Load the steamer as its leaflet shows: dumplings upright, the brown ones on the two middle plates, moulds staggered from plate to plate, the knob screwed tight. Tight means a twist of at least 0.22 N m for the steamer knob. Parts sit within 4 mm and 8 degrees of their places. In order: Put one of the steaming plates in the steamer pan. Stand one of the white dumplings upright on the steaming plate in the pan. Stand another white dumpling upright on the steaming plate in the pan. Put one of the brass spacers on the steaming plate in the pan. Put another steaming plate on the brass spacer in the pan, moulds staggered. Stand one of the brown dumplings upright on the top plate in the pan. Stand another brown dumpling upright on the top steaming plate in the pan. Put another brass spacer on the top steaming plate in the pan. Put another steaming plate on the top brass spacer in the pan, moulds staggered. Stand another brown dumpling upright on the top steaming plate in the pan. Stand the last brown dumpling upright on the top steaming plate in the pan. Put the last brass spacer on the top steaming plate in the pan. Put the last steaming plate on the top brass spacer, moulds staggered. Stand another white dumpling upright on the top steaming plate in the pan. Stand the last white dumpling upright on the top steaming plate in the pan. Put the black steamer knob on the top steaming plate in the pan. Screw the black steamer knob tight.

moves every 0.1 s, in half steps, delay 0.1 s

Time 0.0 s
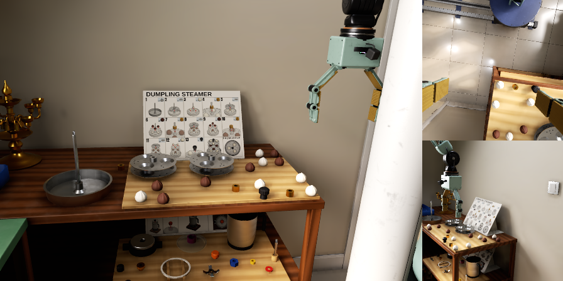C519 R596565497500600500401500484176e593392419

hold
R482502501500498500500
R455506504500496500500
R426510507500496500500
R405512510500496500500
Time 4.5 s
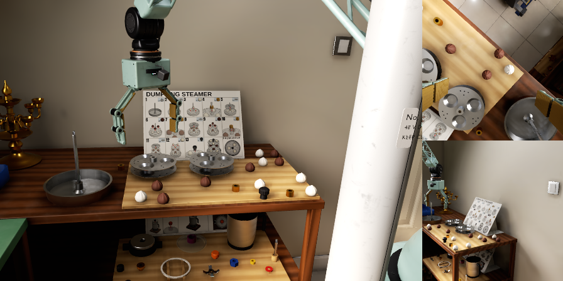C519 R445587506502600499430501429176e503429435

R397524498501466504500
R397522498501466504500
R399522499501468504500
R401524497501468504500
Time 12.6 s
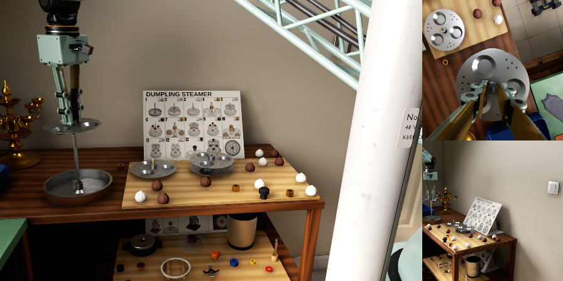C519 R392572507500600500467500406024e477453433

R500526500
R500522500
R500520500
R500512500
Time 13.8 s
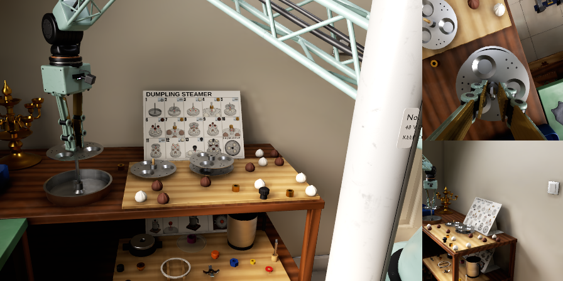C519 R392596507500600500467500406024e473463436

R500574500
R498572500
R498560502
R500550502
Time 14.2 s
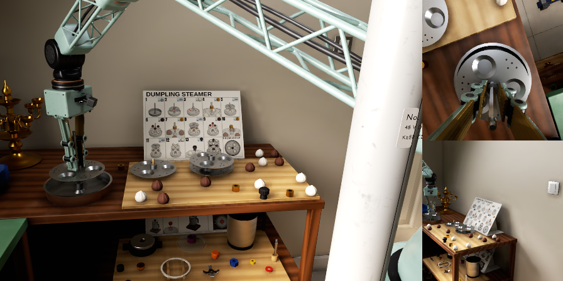C519 R392610507500600500467500406024e471469438

R500532502
R498522502
R498510500
hold
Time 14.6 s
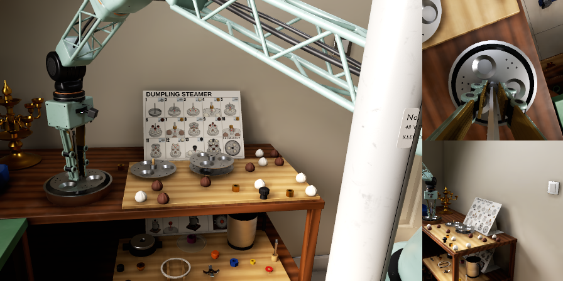C519 R392617507500600500467500406024e469474439

hold
R500502502500500500536
hold
hold
hold
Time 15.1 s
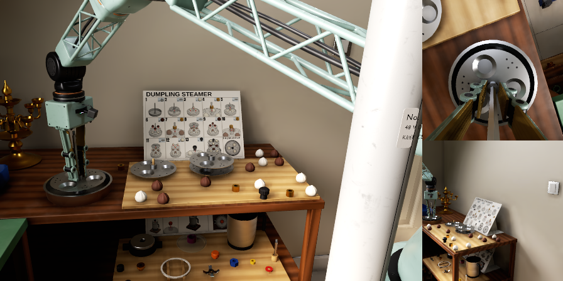C519 R392617507500600500467500406040e469475440

hold
hold
R505486497
R511462496500502500500
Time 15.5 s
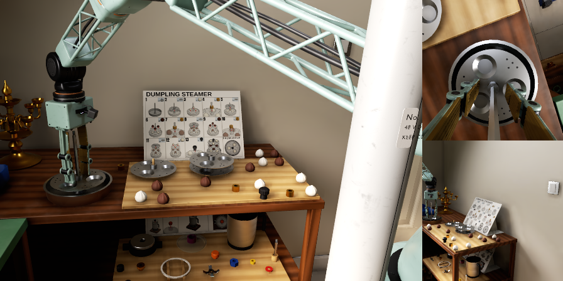C519 R392617507500600500467500406060e469473439

R534448490500506502500
R569458479500508500500
R594472472500510500500
R601482469498512500500
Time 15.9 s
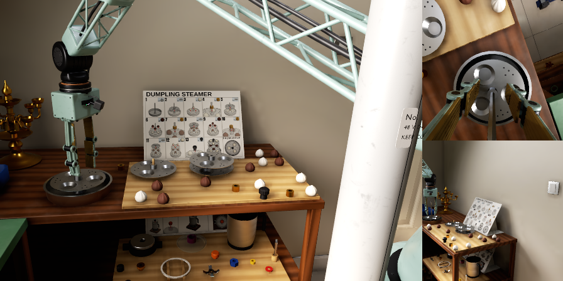C519 R400608505499600501463501407060e475461437

R603490469496512497500
R601496467497510495500
R601502469497510495500
R601506471497510495500
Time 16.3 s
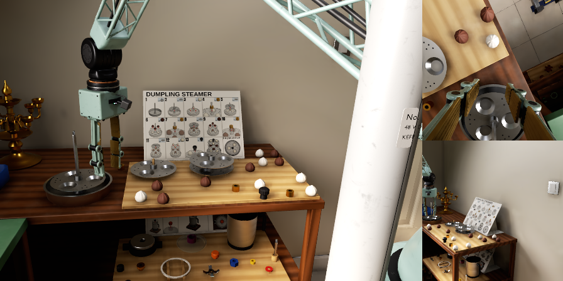C519 R422606498498600502455501410060e487443435

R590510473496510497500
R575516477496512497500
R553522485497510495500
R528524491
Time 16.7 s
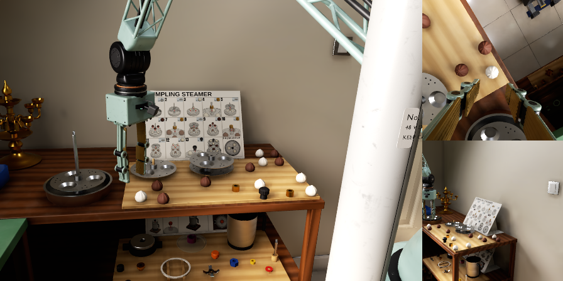C519 R443609492498600501447500415060e497434435

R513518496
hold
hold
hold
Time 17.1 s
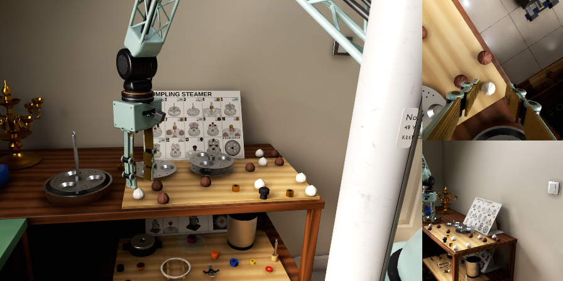C519 R446612491499600500446500416060e497435436

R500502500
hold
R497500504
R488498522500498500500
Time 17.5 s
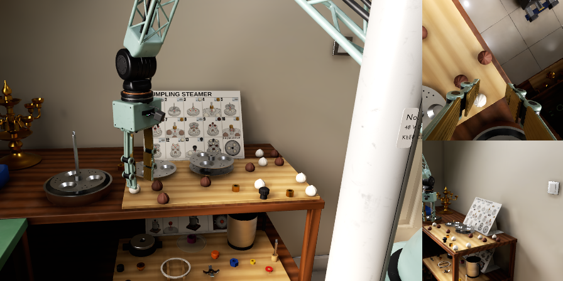C519 R446612491500600500447500416060e496436436

R477500541500494500500
R471502550500492500500
R471500550500492500500
R479498539502494500500
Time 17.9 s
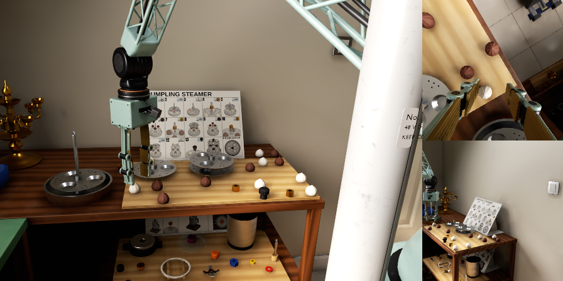C519 R442612498500600500450500414060e495440439

R488500524
R492500511
R497500504
hold
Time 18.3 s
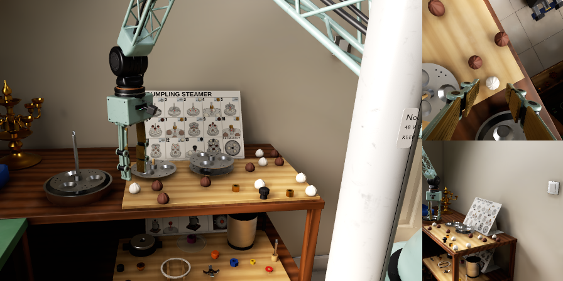C519 R438611504501600500452500412060e494444442

hold
R500520500
R500542500
R500552500
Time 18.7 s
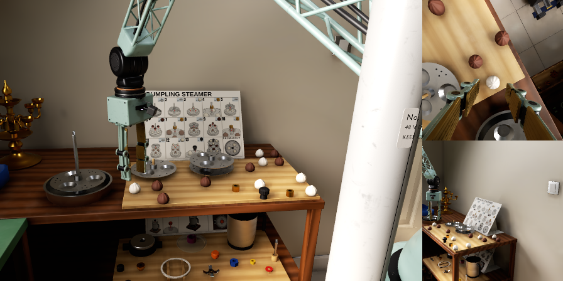C519 R438614504500600500452500412060e493446443

R500546500
R498532500
R500522500
hold
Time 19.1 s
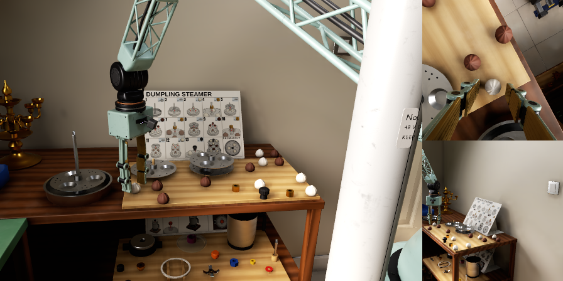C519 R438623505500600500452500412060e491451445

R500502500
hold
hold
R500500500500500500472
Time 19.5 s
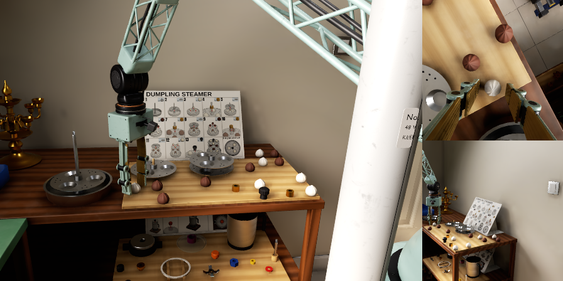C519 R438624504500600500452500412060e490451445

hold
hold
hold
hold
hold
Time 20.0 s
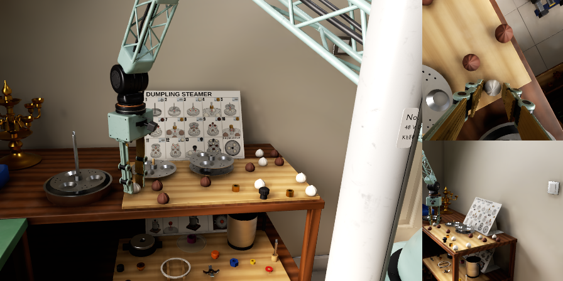C519 R438624504500600500452500412036e490451445

R500498500
R500488500500500500494
R500476500
R500462500
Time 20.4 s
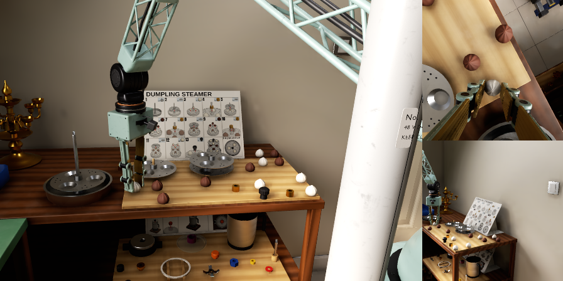C519 R438621504500600501452501412036e491450444

R500454500
R500456500
R500468500
R500488500
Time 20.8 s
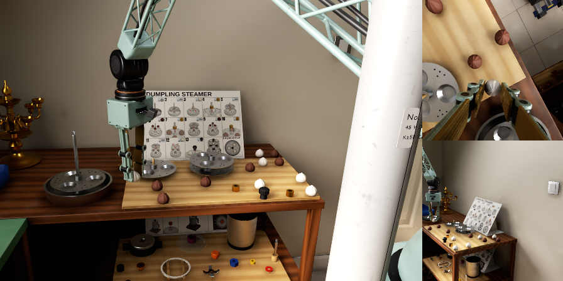C519 R438613504500600501452501412036e493445442

R500496500
hold
hold
R498470502
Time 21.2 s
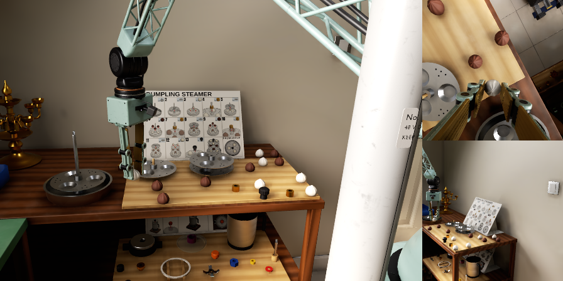C519 R438612504500600500452500412036e494444441

R493438507
R483412517
R470412531498502500500
R456416543
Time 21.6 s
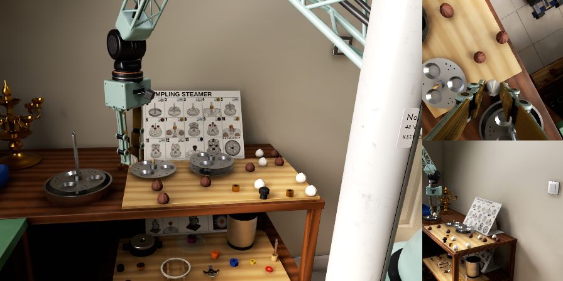C519 R435598507500600501452501412036e496438438

R444426555
R435438560
R427442556
R419442543502502502500
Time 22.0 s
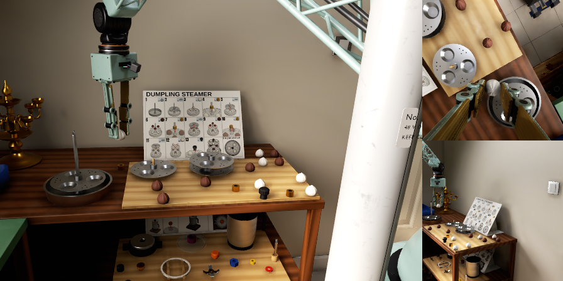C519 R423581519501600499451499413036e494442440

R412442527
R409444508
R408448492504502501500
R404464479
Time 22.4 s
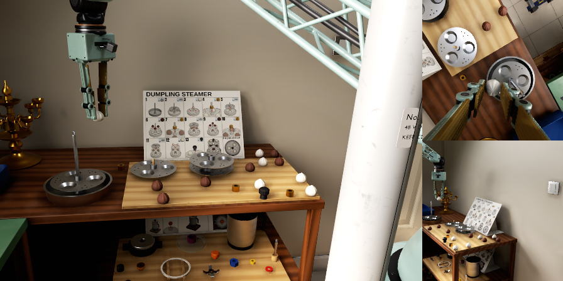C519 R401566522501600500450500413036e482456441

R406488471
R423538474500500502500
R448584483500502502500
R473610493
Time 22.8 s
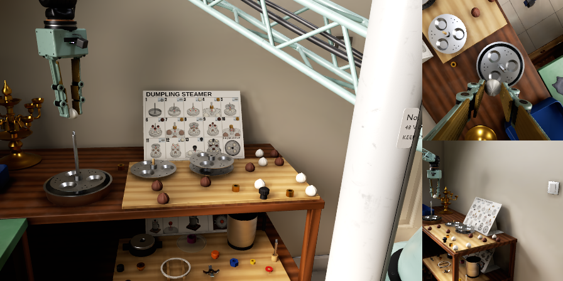C519 R385572517502600500449501414036e471470439

R488612498
R496610499
R500612500501502504500
R500604500
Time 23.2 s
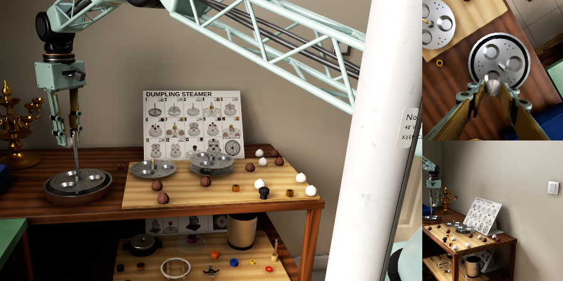C519 R384596517501600500448500414036e468480442

R500594500
R500576500
R500562500
R500540500
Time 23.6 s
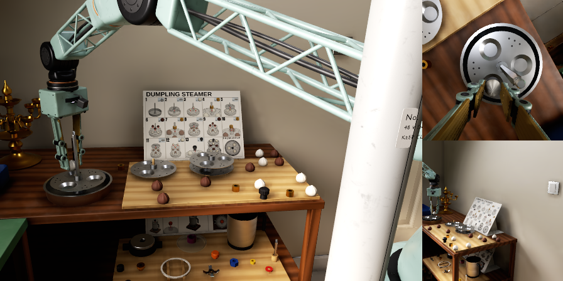C519 R384613517500600500448500415036e466488444

R500528500
R500512500
hold
hold
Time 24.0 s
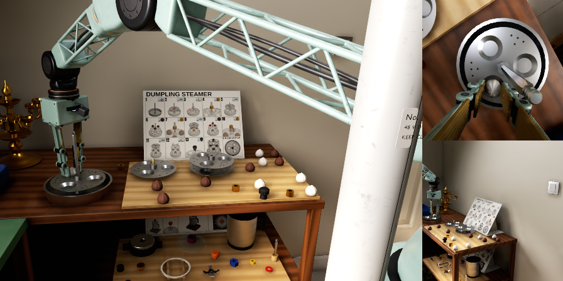C519 R384617517500600500448500415036e466489444

hold
R500502498500500500524
hold
R500500500
